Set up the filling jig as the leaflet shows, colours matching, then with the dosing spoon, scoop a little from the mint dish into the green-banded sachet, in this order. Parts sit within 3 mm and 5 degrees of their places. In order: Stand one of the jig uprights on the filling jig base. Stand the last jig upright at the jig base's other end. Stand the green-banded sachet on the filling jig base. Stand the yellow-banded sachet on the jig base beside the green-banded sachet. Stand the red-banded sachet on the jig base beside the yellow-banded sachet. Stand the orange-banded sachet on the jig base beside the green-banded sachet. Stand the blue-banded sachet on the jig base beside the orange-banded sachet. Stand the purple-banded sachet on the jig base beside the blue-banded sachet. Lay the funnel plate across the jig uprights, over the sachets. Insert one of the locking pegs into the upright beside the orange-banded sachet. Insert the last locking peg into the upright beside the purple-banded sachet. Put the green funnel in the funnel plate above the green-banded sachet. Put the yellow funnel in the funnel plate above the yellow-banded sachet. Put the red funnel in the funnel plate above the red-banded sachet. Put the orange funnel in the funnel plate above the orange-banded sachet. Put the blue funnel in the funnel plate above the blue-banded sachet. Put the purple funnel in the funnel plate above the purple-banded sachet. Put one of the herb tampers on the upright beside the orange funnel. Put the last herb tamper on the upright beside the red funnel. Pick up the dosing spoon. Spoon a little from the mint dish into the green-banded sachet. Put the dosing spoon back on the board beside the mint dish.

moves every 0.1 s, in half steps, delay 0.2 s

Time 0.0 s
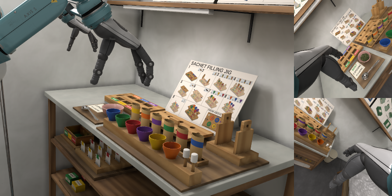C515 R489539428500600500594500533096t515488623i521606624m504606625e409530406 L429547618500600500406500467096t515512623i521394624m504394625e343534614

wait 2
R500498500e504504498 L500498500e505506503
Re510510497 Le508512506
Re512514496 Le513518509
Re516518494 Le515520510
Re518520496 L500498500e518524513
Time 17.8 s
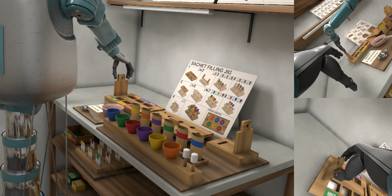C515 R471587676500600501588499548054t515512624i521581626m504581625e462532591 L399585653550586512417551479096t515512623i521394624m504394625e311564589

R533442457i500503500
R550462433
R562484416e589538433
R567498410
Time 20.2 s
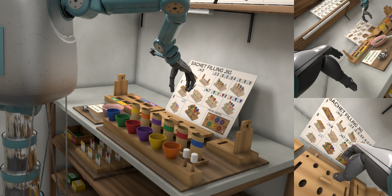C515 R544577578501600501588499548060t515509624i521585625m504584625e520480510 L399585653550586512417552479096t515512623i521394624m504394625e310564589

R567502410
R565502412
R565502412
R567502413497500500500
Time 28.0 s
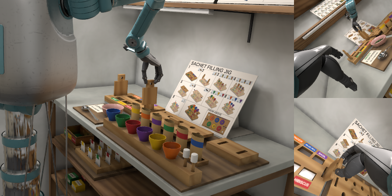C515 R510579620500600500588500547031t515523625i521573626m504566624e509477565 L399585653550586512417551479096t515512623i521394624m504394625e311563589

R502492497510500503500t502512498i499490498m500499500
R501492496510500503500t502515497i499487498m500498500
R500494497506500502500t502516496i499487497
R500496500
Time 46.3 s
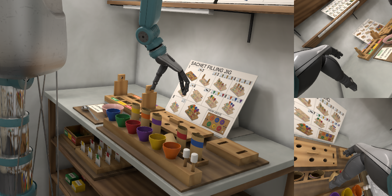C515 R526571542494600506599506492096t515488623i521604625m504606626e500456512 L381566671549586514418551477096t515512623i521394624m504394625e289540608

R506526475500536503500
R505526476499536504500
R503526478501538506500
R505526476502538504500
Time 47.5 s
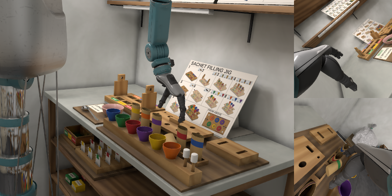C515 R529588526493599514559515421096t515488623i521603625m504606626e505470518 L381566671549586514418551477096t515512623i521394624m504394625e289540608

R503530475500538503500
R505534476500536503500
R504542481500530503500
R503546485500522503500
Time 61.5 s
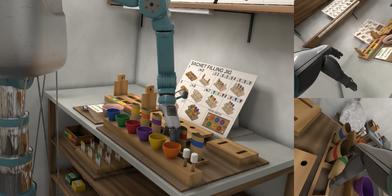C515 R528613520489598514524516404096t515488623i521606624m504606625e506494528 L381566671549586514418551476096t515512623i521394624m504394625e289540608

R499502502499498502500
hold
Rt500510502i500490502m500495500
Rt500515502i500484502m500489500
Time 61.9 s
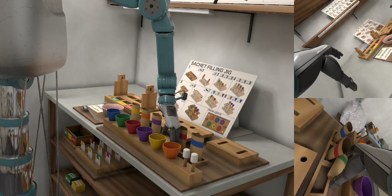C515 R527614520486598512526515405096t515488623i521606624m504606625e506495528 L381566671549586514418551477096t515512623i521394624m504394625e289540608

Rt500514501i500486501m500488500
Rt501500500i500500501m500488500
Rt501505501i500498501m500502500
Rt500510502i500495501
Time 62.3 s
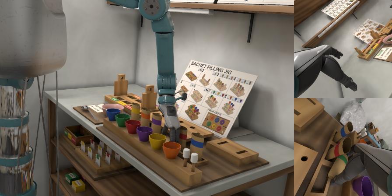C515 R527614520486598512527515405088t515494624i521597625m504597625e506495528 L381566671549586514418551477096t515512623i521394624m504394625e289540608

Rt500512502i499493501
Ri499493501m500499500
Rt500508501
Ri500492501
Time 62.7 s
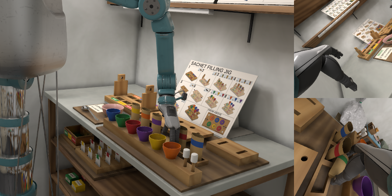C515 R527614520486598512526515405086t515497625i521598625m504598625e506495528 L381566671549586514418551477096t515512623i521394624m504394625e289540608

Ri500493501
R498494503500496500500
R497484508500492500500
R495474511500490500500t501507501i500494501m500498500
R495472511500488500500
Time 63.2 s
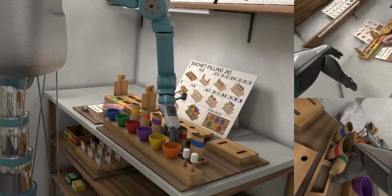C515 R527613521486598511528515405083t514498625i521596626m504597626e507493528 L381566671549586514418551477096t515512623i521394624m504394625e289540608

R495472511500486500500
R496472512500486500500
R497470510502490501500
R498462506
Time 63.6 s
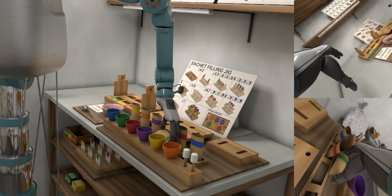C515 R526607523485598510537515408081t515499625i521595626m504596626e507487525 L381566671549586514418551477096t515512623i521394624m504394625e289540608

R499448504
R499432509497500500500
R497430528496498502500
R497444552495496504500
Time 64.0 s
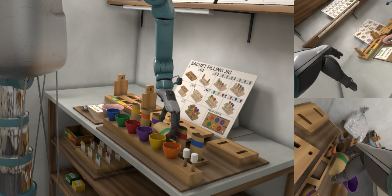C515 R525597525485598510540515410080t515500625i521594626m504595626e506478521 L381566671549586514418551477096t515512623i521394624m504394625e289540608

R495464573493494503500
R492482583492494504500
R492496587492492504500
R493504589490492503500
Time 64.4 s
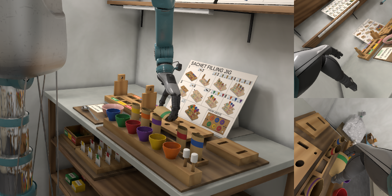C515 R524587536483598505543512410080t515500625i521594626m504595626e507477522 L381566671549586514418551476096t515512623i521394624m504394625e289540608

R495510587492494501500
R495512587493494503500
R493512589493492503500
R493512586490492503500
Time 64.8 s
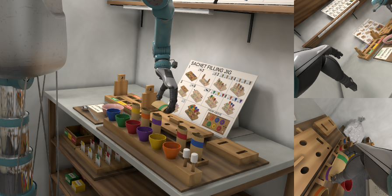C515 R523587555481598498547507412079t515500625i521594626m504595626e508488531 L381566671549586514417551476096t515512623i521394624m504394625e289540608

R493516586490494503500t499505500i500495500
R493520586492494501500e487550577
R494530581493492503500
R496540575494492501500t501507500i500495500m500498500
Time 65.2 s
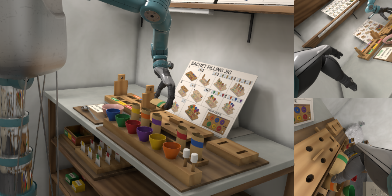C515 R521590573478597490551503414078t514501625i521593626m504595626e506500546 L381566671549586514417551476096t515512623i521394624m504394625e289540608

R494550560494494501500
R495552538
R498544520498498499500t501508501i499494501m500498500
R500530507
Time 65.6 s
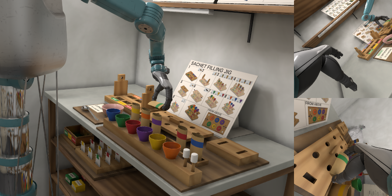C515 R520599587477596485555500417076t514502625i522592625m504594626e500511561 L381566671549586514417551476096t515512623i521394624m504394625e289540608

R500516503
R500508500
R500504500
R500502500
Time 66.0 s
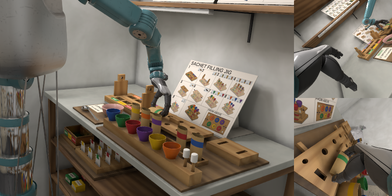C515 R520605589478596484556499417075t515503625i521592626m504592626e497514564 L381566671549586514418551477096t515512623i521394624m504394625e289540608

hold
hold
R500506500t501516500i500488500m500496500
R500510500t501529497i500479499m500491499
R500510500t502537495i500474498m500489499
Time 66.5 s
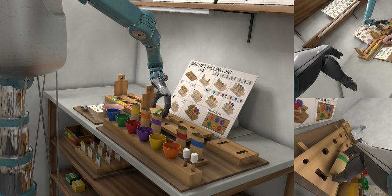C515 R520605589478596484556499417074t515503625i521591626m504592626e497515564 L381566671549586514418551477096t515512623i521394624m504394625e289540608

R500508500t502534495i499478498m500492499
Rt503528496i499481499
R500502500t502517499i499489500m500498500
R500502500t501504500i500497500m500501500
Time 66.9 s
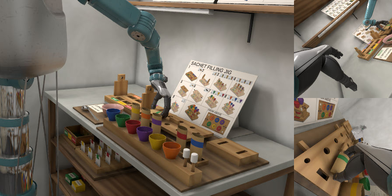C515 R520607589478596484556499417061t513509625i521586625m504585625e496516565 L381566671549586514418551476096t515512623i521394624m504394625e289540608

Rt500497500i500501500m500502500
Rt500496500i501503500m500503500
Rt500496500i500503500m500503500
Rt500497500i500503500m500503500
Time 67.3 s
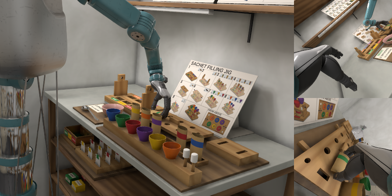C515 R520608589478596484556499417063t514508625i521587625m504585625e496516565 L381566671549586514418551477096t515512623i521394624m504394625e289540608

Rt500494500i500507500m500507500
Rt501488500i500512500m500513500
Rt501485499i500512500m500516501
Rt501489498m500512500
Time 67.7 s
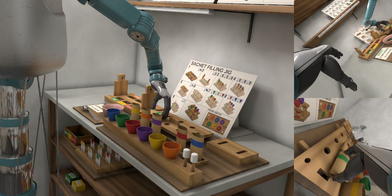C515 R520608589478596484556499417075t513502625i522593625m504591625e496516565 L381566671549586514418551477096t515512623i521394624m504394625e289540608

Ri500505499
hold
Rm500501500
Rt501499500
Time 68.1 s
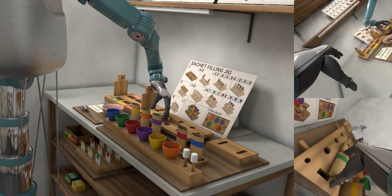C515 R520608589478596484556499417096t515489623i522605625m504606625e496516565 L381566671549586514418551477096t515512623i521394624m504394625e289540608

hold
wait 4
Re497508493
Re492520487
Re488526482
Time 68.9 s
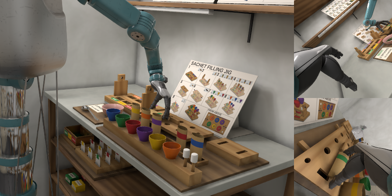C515 R520608589478596484556499417096t515488623i522606624m504606625e496517565 L381566671549586514418551476096t515512623i521394624m504394625e289540608

Re487528484
Re484530484
Re482530487
Re481530489
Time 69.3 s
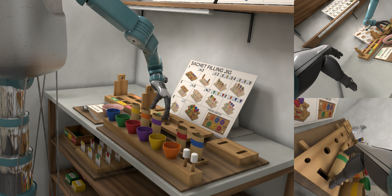C515 R520608589478596484556499417096t515488623i522606624m504606625e493522561 L381566671549586514418551476096t515512623i521394624m504394625e289540608

Re477530491
R500500500e476530493
Re473528496
Re472528497
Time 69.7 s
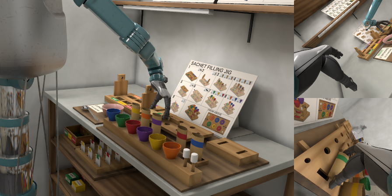C515 R520608589478596484556499417096t515488623i522606624m504606625e488529559 L381566671549586514418551477096t515512623i521394624m504394625e289540608

Re470528501
Re469528502
Re468526507
Re467524508
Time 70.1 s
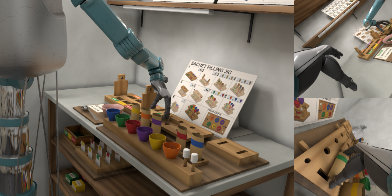C515 R520608589478596484556499417096t515488623i522606624m504606625e482534559 L381566671549586514418551476096t515512623i521394624m504394625e289540608

R500500500e466522513
Re465520514
Re464518519
Re465516522
